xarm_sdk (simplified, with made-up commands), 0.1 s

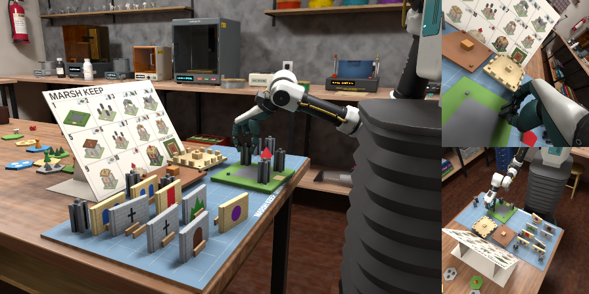R 438 -339 77, 1 2 -100, 95 -32 0, 22, tips 15 26 124, 24 63 125, 7 64 124, -10 43 56, -22 41 51. Base. Camera 248 633 357, 26 -93 -27, -96 -27 0
arm.set_servo_cartesian([438.1, -338.9, 77.2, 179.8, -1.0, 71.5])
arm.set_gripper_position(193)
arm.move_thumb(15.1, 26.4, 124.2)
arm.move_index(23.8, 62.7, 125.2)
arm.move_middle(6.5, 63.8, 124.4)
arm.move_ring(-10.3, 42.7, 55.7)
arm.move_little(-21.9, 41.4, 50.6)
base.move(0.0, 0.0, 0.0)

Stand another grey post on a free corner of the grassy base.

arm.set_servo_cartesian([438.7, -338.8, 78.6, 179.8, -1.0, 71.5])
arm.set_gripper_position(310)
arm.move_thumb(15.1, 18.4, 124.2)
arm.move_index(23.8, 72.7, 125.2)
arm.move_middle(6.5, 72.8, 124.4)
arm.move_ring(-10.3, 40.7, 59.7)
arm.move_little(-21.8, 40.4, 53.6)
base.move(-0.1, 0.0, 0.0)
